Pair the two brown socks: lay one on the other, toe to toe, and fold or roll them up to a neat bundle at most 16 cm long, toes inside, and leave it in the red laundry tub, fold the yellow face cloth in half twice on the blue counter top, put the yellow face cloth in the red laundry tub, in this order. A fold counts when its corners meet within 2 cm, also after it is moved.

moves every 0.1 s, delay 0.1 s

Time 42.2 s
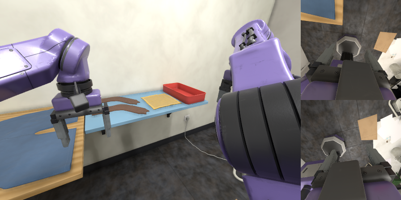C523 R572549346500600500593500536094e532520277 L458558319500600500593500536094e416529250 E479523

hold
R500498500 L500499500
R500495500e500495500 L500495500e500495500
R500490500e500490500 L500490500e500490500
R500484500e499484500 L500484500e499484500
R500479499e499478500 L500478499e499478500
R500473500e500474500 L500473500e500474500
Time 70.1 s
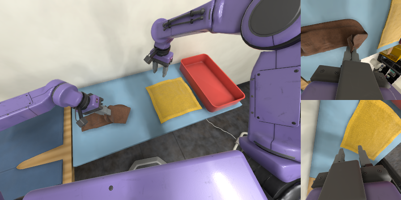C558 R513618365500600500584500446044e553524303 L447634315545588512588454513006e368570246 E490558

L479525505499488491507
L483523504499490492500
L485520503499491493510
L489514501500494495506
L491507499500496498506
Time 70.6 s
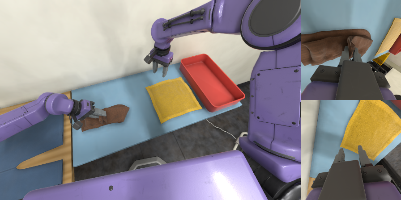C558 R513618365500600500584500446044e553524303 L439644317553583518578444526014e366574239 E490558

L493502499
L493500498
L489499496500500500500
L483498494
L479493492
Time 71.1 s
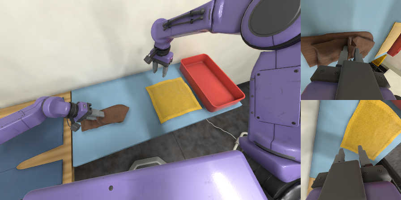C558 R513618365500600500584500446044e552524303 L436645316554582520577443528022e366574235 E490558

L479487492
L483481493
L488479495
L493484497
L497491499
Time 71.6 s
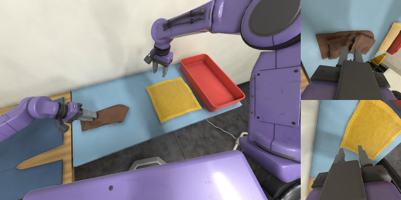C558 R513618365500600500584500446044e553524303 L429639313554582520577443528022e365574228 E490558

hold
hold
hold
L497494499499500502509
L492490497498500506521
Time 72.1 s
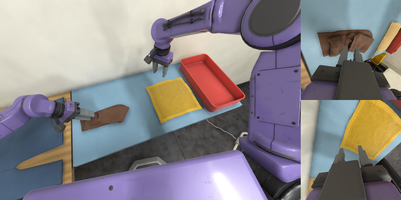C558 R513618365500600500584500446044e553524303 L428637313554582519577443528028e365574227 E490558

L486490495495501516500
L481493494491502526513
L477499494488502534500
L476504494487501536500
L479515495490501530500
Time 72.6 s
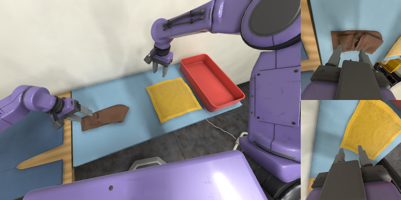C558 R513618365500600500584500446044e552524303 L421635311524597508592475531056e366571234 E490558

L483525496493500520500
L489532497
L494534498498500504503
L498531499e500508506
L500526499e500508505
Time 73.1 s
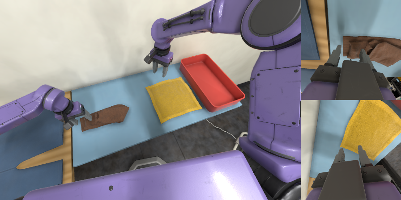C558 R513618365500600500584500446044e553524303 L416647310507600502595493532059e367571242 E490558

L500516500
L500508500501500500488
L502503500
L503503501500500500488
L505503501
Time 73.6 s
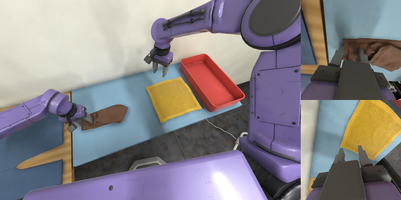C558 R513618365500600500584500446044e552524303 L417650310507600503595493531036e367572243 E490558

L505503502500500500489
L506503502
L506503501500500500490
L506503501
L505504501499500500493
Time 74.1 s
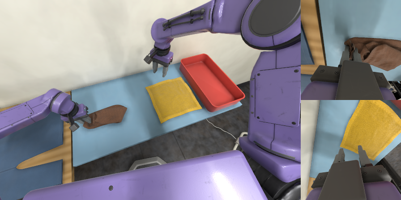C558 R513618365500600500584500446044e552524303 L419650311507600503595493531015e367572244 E490558

L506504502499500500493
L506504502499500500497
hold
L503502501
L503495500
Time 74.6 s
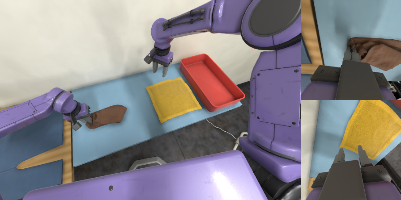C558 R513618365500600500584500446044e552524303 L420650311507600502595493532005e368571246 E490558

L505486501
L507475502500500500506
L508467503
L508466502
L507470502
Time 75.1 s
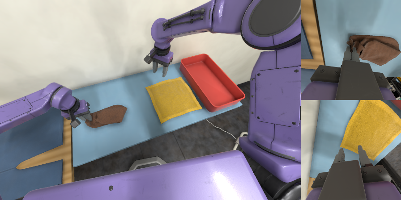C558 R513618365500600500584500446044e552524303 L423641312507600502595493531006e368569247 E490558

L505480501
hold
hold
hold
hold
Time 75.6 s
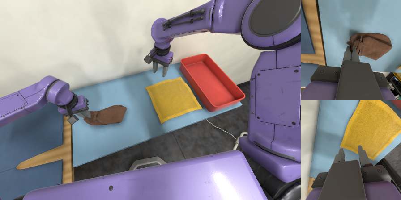C558 R513618365500600500584500446044e553524303 L424636312507600502595493532006e368567247 E490558

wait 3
L505492502499500504500
L511484504498500508500
L521472507496500513500e516481540
L529464510494500517500e526474554
L538464512493500520500
L545470515492500522500
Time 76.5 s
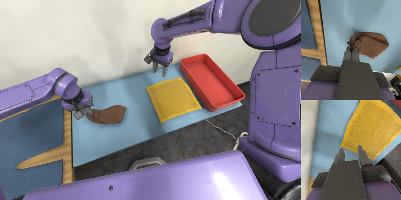C558 R513618365500600500584500446044e553524303 L431627315493600498595508531006e375560263 E490558

L550487515492500523500
L551504516493500523500
L548522514493500522500
L542533513493501521500
L534536510494501518500
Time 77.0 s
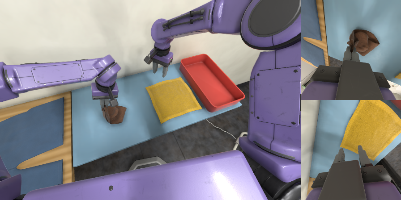C558 R513618365500600500584500446044e552524303 L450626321462592487587540529006e404553289 E490558

L526534508496501516500
L519531506497501513500
L515528504497500511500
L512526503497500509500
L510523503497500508510
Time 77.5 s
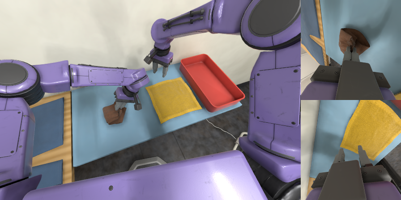C558 R513618365500600500584500446044e552524303 L459639324444581481576559526006e425559299 E490558

L509515503498500505506
L507508502499500503510
L506502502
L506500502
L511499504
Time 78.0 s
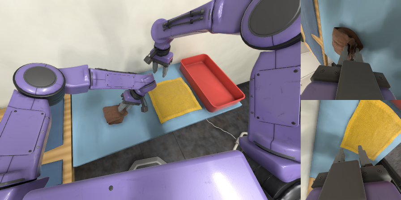C558 R513618365500600500584500446044e552524303 L463644325439576479572564524021e432562300 E490558

L516498505
L519493506
L519486506
L515481505
L511480503
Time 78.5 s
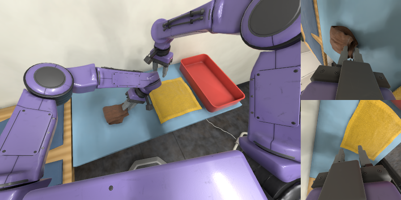C558 R513619365500600500584500446044e552524303 L469641327439576479573564524021e438561300 E490558

L506485502
L503491501
hold
hold
hold
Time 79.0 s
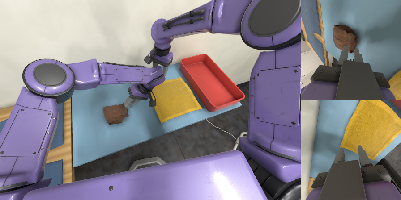C558 R513619365500600500584500446044e552524303 L471637327439577479573564524021e439559300 E490558

hold
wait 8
L494498494501500498503
L486495487502500496506e470496498
L475491477503500493500e449492494
R498500499 L465487469503500490505e432490487
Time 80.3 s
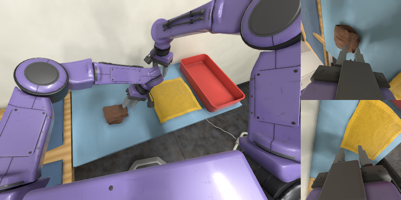C558 R513618365500600500584500446044e552524303 L467635324442579481575561525027e431557299 E490558

R492501495501497499500 L454485462504500487500e416489476
R483502489501494499506 L445483458505500485504e406489462
R470504480503489498500 L438483459506500483500e399494446
R457506472504484497505 L433484464506500481505
R447508465505480496500 L430483475506500480500
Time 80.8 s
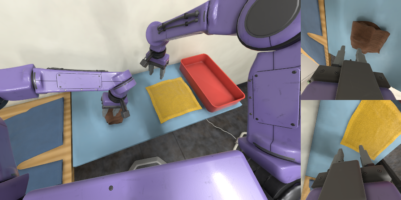C558 R505620360502600503589500455055e548523301 L446629309460591488586542529041e395554283 E490558

R440510460505478496506 L428483487506500479500
R437511458506477496500e461500484 L427482501506500479500
R436512457506476497505 L429482512506500480500
R436512457507476497500e466506487 L435483520506500482500
R439511459506477498500e475512497 L443485523505500485503
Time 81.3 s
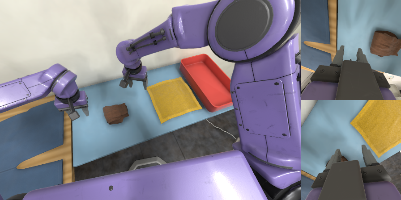C558 R480624344505599512599497485066e532523295 L418622310488599496594513531041e370559249 E490558

R456508470505483499500e494516513 L461490518504500490500
R475504484e513520526 L479494511
Re525523534
Re529528537
Re530533536 L500499501
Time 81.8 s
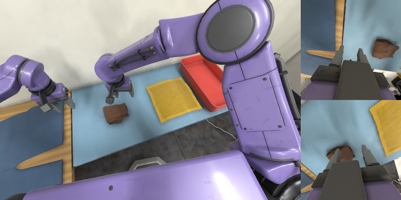C558 R468626336504598517600496500066e535531303 L408619314497600499595504531044e367562242 E490558

Re528538534
R500500501500500500504e526543532
R488502493501496500500e509539522 L496499503500500499500
R468505480504489499500e484529508 L490497506501500497500
R451509468506482499500e463520496 L488497507501500496500
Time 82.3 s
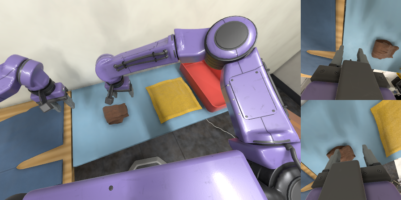C558 R465626334504598518600496504070e541545314 L407619315497600499595503531044e367562242 E490558

R442510462507479499500e455518490 L489498504
R447509464506481500500e459516489
R458507472505484500500e467513489
R473504481503489501500
R485503489
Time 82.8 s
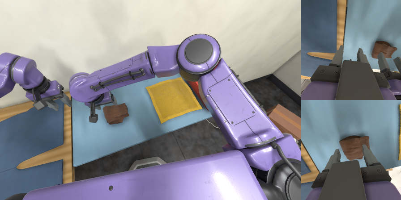C558 R446630322499597526596493528070e526552310 L404619316500600500595500531044e367562241 E490558

hold
hold
hold
hold
hold
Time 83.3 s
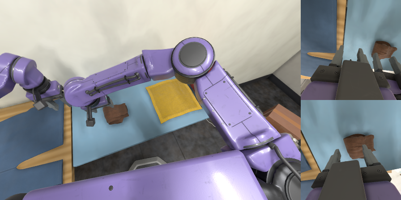C558 R444630321498596526595494530070e525552310 L404619316500600500595500531044e367562241 E490558

R500501501
R501508502
R501518503
R502529505e497516503
R501536506e495521503
R501536505e496522503
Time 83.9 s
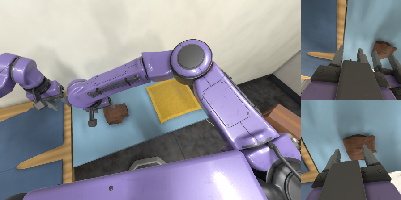C558 R445636322498596526595494530070e524556310 L404619316500600500595500531044e367562241 E490558

R501532504e496519502
R501526502
R501521501
R501514500
R500508501501500500487
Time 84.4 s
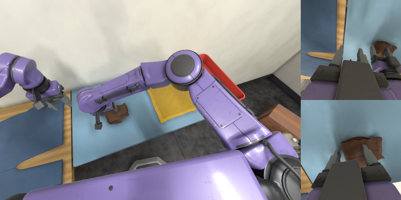C558 R445647323498596526595493530070e523562311 L404618316500600500595500531044e367562241 E490558

R501506501
R502505502500500500475
R504505502
R505505502499500501463
R505505502
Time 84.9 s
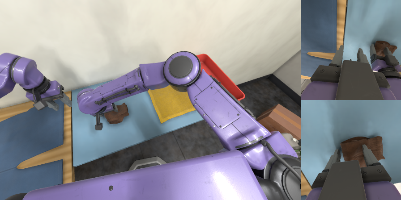C558 R445648324500596527595492529070e523561311 L404618317500600500595500531044e367562241 E490558

R505505502499500501460
R503506501499500502490 L500500501
R503506502499500501490
R504506502500500501490
R504507502500500501491
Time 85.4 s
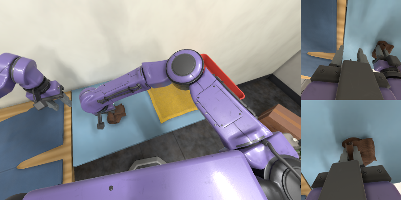C558 R447647325499596527595493529018e524561312 L404618317500600500595500531044e367562242 E490558

hold
R502506502
R504498502
R506489503e507494503
R509478504e513488504
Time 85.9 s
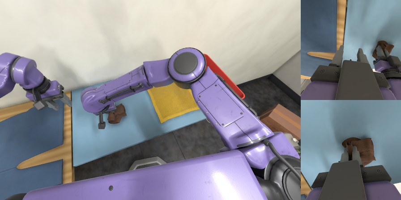C558 R448646325498596527595493530013e526559312 L404618317500600500595500531044e367562241 E490558

R510469504e515484504
R510464504
R510461503
R510461503
R510461503e515479499
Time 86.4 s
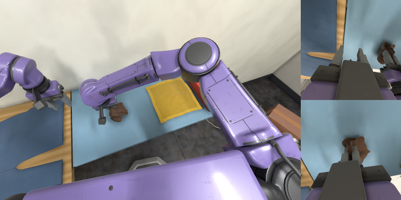C558 R452634326498596527595494529013e532551313 L404618316500600500595500531044e367562241 E490558

R509465503e514482499
R508470503e511486499
R506480502
hold
hold
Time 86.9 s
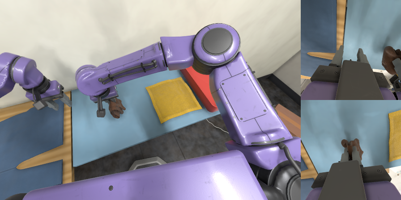C558 R455622327498596527595494530013e537545312 L404618316500600500595500531044e367562241 E490558

hold
hold
hold
hold
hold
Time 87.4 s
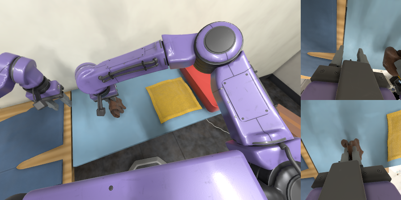C558 R455621327498596527595494529013e537545312 L404618316500600500595500531044e367562241 E490558

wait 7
R508497503500502500500
R519494508500506500500
R534489515500511500500e528488503
R547485521499515500500e539485503
R557482525499518500500e547484502
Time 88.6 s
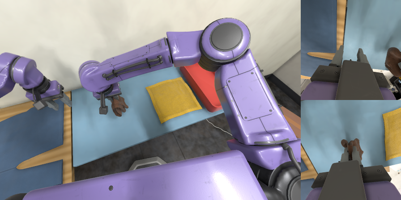C558 R462619330500596527597494523013e544542313 L405618316500600500595500531044e367562241 E490558

R562481527500520501500e551483499
R565482527500522500500e552484496
R566483528500522500500e552487494
R567486529500523500500e550490492
R568488529500523500500e549493490
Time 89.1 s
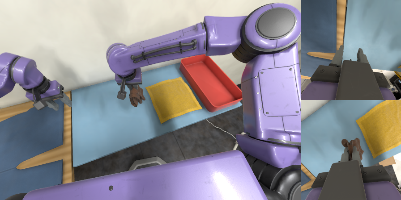C558 R486612341506596526600495495013e565536312 L404618316500600500595500531044e367562241 E490558

R568492529500523500500e548496489
R568493529500523501500e546498488
R568496529500523501500e543501488
R569496530500523501500e541503487
R569498529500522500500e538505487
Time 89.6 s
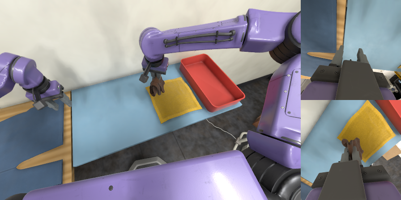C558 R514609352512597523593497465013e584536307 L404618316500600500595500531044e367562241 E490558

R568499529501523500500e535507487
R568500529501523500500e531508488
R568500529501523500500e528509488
R568500529501523500500e525509489
R568500529501522500500e522510490
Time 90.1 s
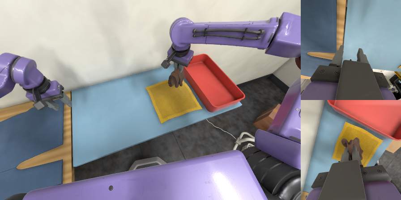C558 R541609364518597519578498437013e597539302 L404618316500600500595500531044e367562241 E490558

R568499529501522500500e518509492
R568499529501522500500e515509494
R568498529501523500500e511508496
R567498529501523500500e508509499
R564501528501523500500e504509501
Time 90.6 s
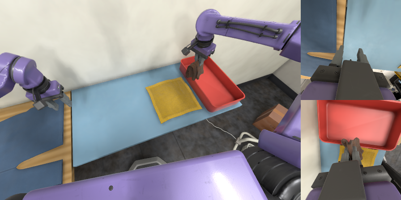C558 R568609376522597513555499417013e603543300 L404618316500600500595500531044e367562241 E490558

R559506525501521500500e501510505
R544518519501515500500e500512506
R528530513501509500500e500514507
R513539509e498516509
R503542508e496516510
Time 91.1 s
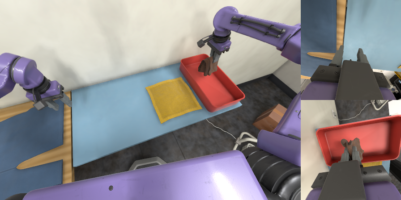C558 R588615384524597509535500406013e603548302 L404618316500600500595500531044e367562241 E490558

R497540511e491516513
R494536514
R492533518
R491530521
R491529523
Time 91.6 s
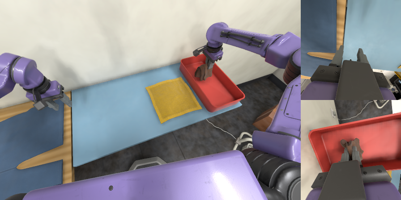C558 R587630389524597509535500406013e597555309 L404619316500600500595500531044e367562241 E490558

R491527523
R492526521
R492524519
R493521517
R493518516501500500513
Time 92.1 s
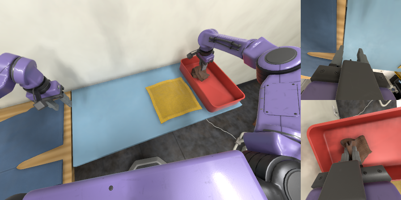C558 R584641398524597509535500406013e587563316 L404619316500600500595500531044e367562241 E490558

R495512513
R497505509500500500527
R498500507500500500500
R498498506500500500517
R498497506
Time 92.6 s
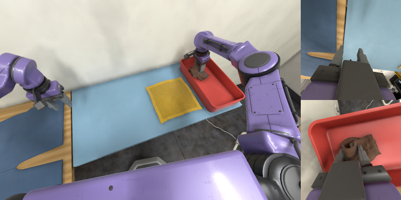C558 R582644403524597509535500406058e581568318 L404619316500600500595500531044e367562241 E490558

R498497506
R498498504
R499499502
hold
hold
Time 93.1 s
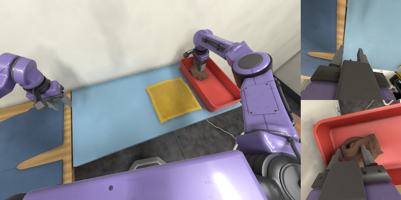C558 R581643404524597509535500406060e579569319 L404619316500600500595500531044e367562241 E490558

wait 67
R500491500500500500497 L509501504499496500500
R500481500 L519503509497491499500
R499468499e508484496 L534506517495484498500
R496460497500500500495e510480495 L547509524493478497500
R486457491499500502500 L559511530492473496500
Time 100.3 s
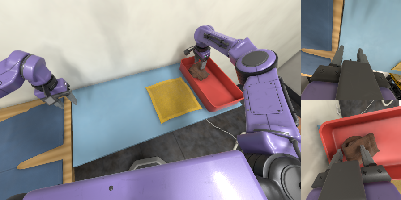C558 R581635404524597509535500406052e581564318 L413620321502600495590500545044e370560251 E490558

R474459483497501503495 L567511533491470495500
R459467473495501505500 L571511535491468494500e533506561
R448477465494501506497 L573511535492467493500e535514557
R442494461493501507500 L574510536493466492500e537518552
R442510460493501507500 L574508536493466491500
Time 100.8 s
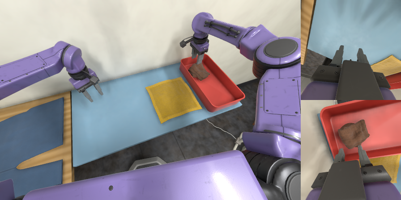C558 R565623394518598504534498406044e584554315 L441624335513598486562503578044e384562275 E490558

R448528464494501506500 L575507536494466490500
R456539470495500505500e496509504 L574506537495466489500
R466540477496500504500 L574507537496466489500
R476533484497500503500 L573508537497466489500
R486521490 L573512536498466488500
